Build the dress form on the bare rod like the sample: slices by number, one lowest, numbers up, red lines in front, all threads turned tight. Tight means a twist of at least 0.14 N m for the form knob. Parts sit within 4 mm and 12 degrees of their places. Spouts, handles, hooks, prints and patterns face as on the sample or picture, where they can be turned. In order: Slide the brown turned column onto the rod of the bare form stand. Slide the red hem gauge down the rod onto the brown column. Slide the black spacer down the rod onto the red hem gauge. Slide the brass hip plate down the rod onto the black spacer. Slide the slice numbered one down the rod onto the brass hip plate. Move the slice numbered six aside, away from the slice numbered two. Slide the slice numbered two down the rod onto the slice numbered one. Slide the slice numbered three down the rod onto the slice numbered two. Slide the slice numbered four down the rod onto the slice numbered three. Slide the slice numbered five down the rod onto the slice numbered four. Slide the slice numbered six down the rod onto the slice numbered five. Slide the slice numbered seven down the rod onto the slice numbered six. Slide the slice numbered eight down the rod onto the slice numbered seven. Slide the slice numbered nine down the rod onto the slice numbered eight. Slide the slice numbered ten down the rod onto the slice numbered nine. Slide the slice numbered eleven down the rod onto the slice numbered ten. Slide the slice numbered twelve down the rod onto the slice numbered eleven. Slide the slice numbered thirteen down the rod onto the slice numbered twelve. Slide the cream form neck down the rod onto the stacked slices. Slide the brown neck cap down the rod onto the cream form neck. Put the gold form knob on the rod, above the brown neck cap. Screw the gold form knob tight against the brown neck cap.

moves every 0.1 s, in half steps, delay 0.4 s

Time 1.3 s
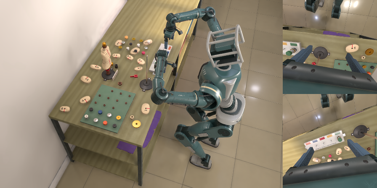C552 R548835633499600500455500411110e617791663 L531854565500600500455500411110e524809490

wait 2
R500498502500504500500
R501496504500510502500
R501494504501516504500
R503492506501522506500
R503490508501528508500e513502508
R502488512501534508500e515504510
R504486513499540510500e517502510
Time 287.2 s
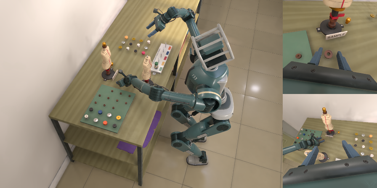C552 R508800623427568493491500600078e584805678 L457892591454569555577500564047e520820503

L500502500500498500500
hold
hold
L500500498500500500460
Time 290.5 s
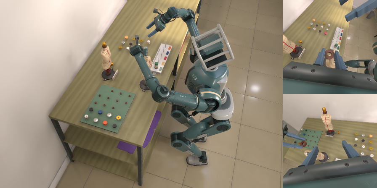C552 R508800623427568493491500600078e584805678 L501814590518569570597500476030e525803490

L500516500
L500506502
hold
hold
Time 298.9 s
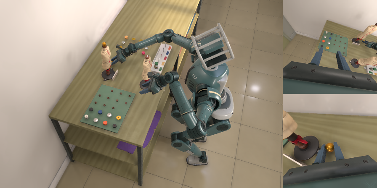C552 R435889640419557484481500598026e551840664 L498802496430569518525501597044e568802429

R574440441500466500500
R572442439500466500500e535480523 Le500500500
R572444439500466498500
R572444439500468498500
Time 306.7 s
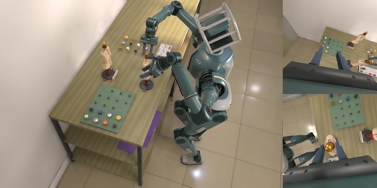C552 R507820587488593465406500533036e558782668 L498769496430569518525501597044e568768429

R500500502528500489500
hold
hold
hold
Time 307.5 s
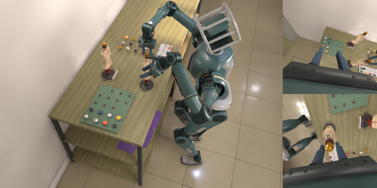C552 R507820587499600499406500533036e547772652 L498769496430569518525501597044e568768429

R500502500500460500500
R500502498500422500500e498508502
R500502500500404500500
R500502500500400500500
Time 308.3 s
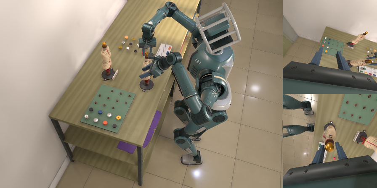C552 R507820587499600500402499478036e546774652 L498769496430569518525500597044e568768429

R500500500500400500500
R500500500500408500500
R500500500500442500500
R500500500500478500500
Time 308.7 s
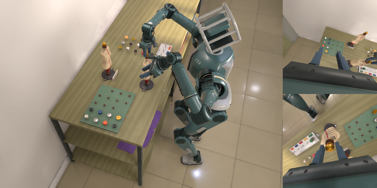C552 R507820587500600499442499419036e545777652 L498768496430569518525501597044e568768429

hold
hold
R500500500500500500464
hold
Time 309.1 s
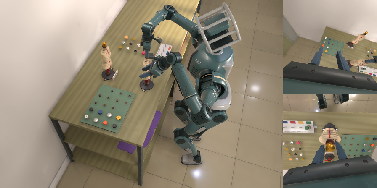C552 R507820587500600499492499400036e544780652 L498769496430569518525501597044e568768429

hold
hold
R500500500502508500500
R500500500502546500500
R500500500500588500500e506484501
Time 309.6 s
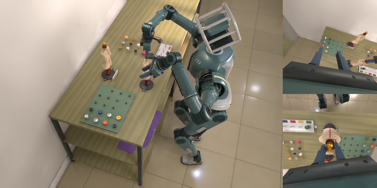C552 R507820587500600499492499400027e544780652 L498769496430569518525500597044e568768429

R500500500500610500500
R500500500500614500500
R500500500500614500500
R500500500500614500500e506480499
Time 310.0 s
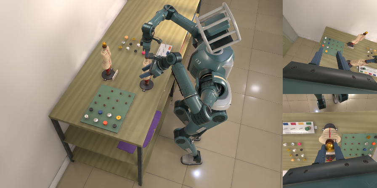C552 R507820587499600499479499402026e544779652 L498769496430569518525501597044e568768429

R500500500500614500500
R500500500500614500500
R498500500500614500500
R498500500500614500500e506480497
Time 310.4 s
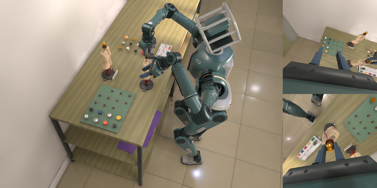C552 R507820587500600499414499449026e545776652 L498769496430569518525501597044e568768429

R498500500500614500500
R498500500500614500500
R498500500500614500500
R498500500500614500500e509478495
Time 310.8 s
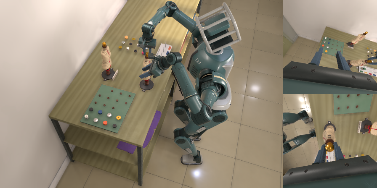C552 R507820587500600499404500529026e546773652 L498769496430569518525501597044e568768429

R498500502500616500500
R498500502500616500500
R498500502500614500500
R498500502500614500500e509474491
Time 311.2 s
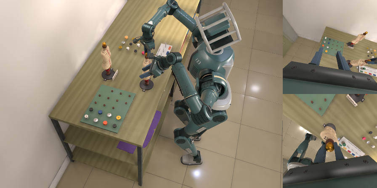C552 R507820587500600499458500591026e548769651 L498769496430569518525501597044e568768429

R498500502500614500500 L500500500
R498500502502614500500
R498500502502614500500
R498500502500614500500
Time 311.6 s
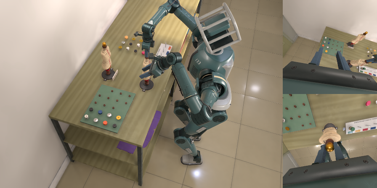C552 R507820587500600499539501592026e550764650 L498769496430569518525500597044e568768429

R498500502500614500500e514470488
R500500502502606500500
R500500502502568500500
R500500502500526500500
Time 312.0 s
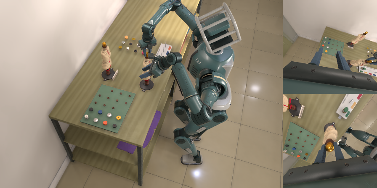C552 R507820587500600499595501532026e552759648 L498769496430569518525501597044e569768429

hold
hold
R500500502500500500510
hold
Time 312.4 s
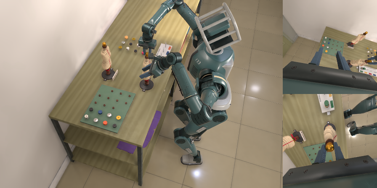C552 R507820587500600500593500464026e554754646 L498769496430569518525500597044e569768429

R500500502
hold
R500500500502490500500
R500500500500452500500
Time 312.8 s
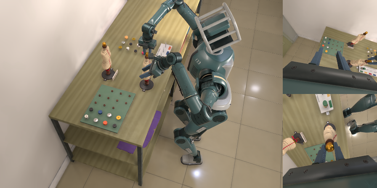C552 R507820587499600499592500461028e554754646 L498769496430569518525500597044e569768429

R500500498500412500500
R498500500500392500500
R500500500500386500500
R500500500500386500500
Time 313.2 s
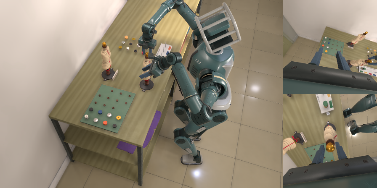C552 R507820587499600500593501464036e554754646 L498769496430569518525500597044e569768429

R500502500500386500500e491520507
R500502500500386500500
R500500500500386500500
R500500500500386500500
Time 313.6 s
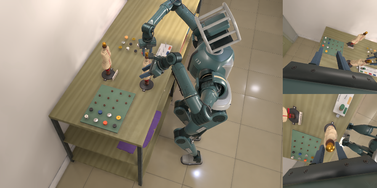C552 R507820587499600499594501534036e551759649 L498769496430569518525500597044e569768429

R500500500500386500500
R500500500500386500500e494516503
R500500500500386500500
R500500500500386500500
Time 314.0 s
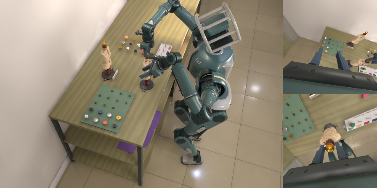C552 R507820587500600499537501593036e549764650 L498768496430569518525501597044e569768429

R500500500500386500500
R500500500500386500500
R500500500500386500500e496514501
R500502500500386500500
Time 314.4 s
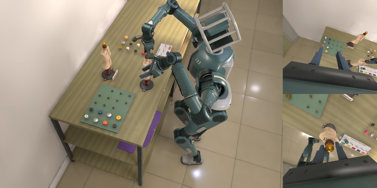C552 R507820587500600499456500590036e548769651 L498769496430569518525500597044e569768429

R500500500500386500500
R500500500500386500500
R500500500500386500500e494514499
R500500500500386500500
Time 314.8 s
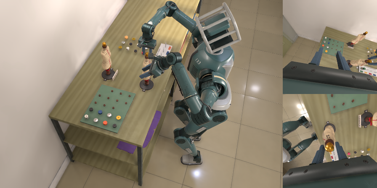C552 R507820587500600499404500527036e546773652 L498769496430569518525500597044e569768429

R500500500500386500500
R500500500500386500500e496510499
R500500500500394500500
R500500500500434500500
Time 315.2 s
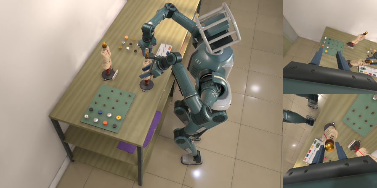C552 R507820587499600499415499447036e545777652 L498768496430569518525500597044e568768429

R500502500502474500500
hold
R500500500500500500500
R500498500500502500464
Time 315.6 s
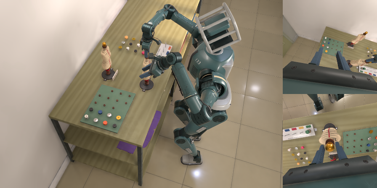C552 R507820587499600499481499402036e544779652 L498768496430569518525501597044e569768429

hold
hold
hold
R500500500500508500500
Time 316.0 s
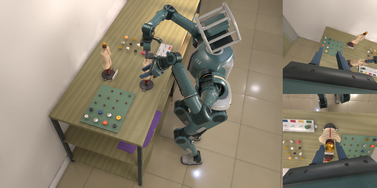C552 R507820587499600500493500400036e544780652 L498769496430569518525500597044e569768429

R500500500500546500500
R500500500500588500500
R500500500500610500500
R500500500500614500500e508480501
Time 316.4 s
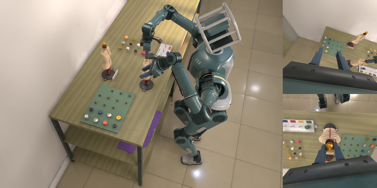C552 R507820587499600500492499400026e544780652 L498769496430569518525500597044e569768429

R498500500500614500500
R498500500500614500500
R498500500500614502500
R498500500500614502500
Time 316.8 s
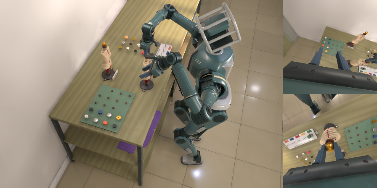C552 R507820587500600500442500418026e544778652 L498768496430569518525501597044e569768429

R498500500500614500500e508478499
R498500500500614502500
R496500499500614502500
R496500499500614500500
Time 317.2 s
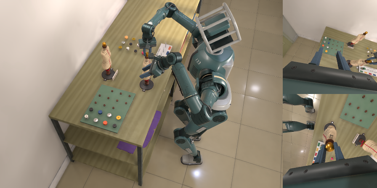C552 R507820587500600500401500488026e546775652 L498768496430569518525501597044e568768429

R496500499500616502500
R496500499500614502500e509476495
R496500499500614500500
R496500499502614500500
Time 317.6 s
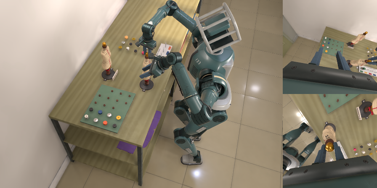C552 R507820587500600499424500565026e547771652 L498768496430569518525501597044e569768429

R496500501502614500500
R496500501502614502500e511474491
R496500501502616500500
R496500501500614500500
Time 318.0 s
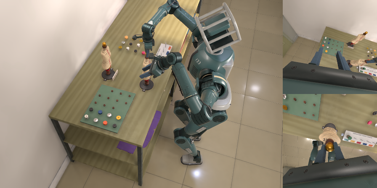C552 R507820587500600499498501600026e549767651 L498768496430569518525501597044e569768429

R496500501502614500500
R496500501502614500500
R498500502502614500500e512470487
R498500502500606500500
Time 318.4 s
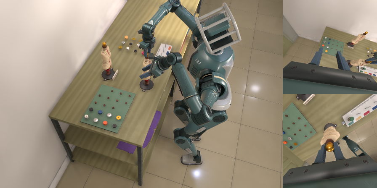C552 R507820587500600499573501568026e550762649 L498769496430569518525500597044e568768429

R498500502500568500500
R498500502502526500500
hold
hold
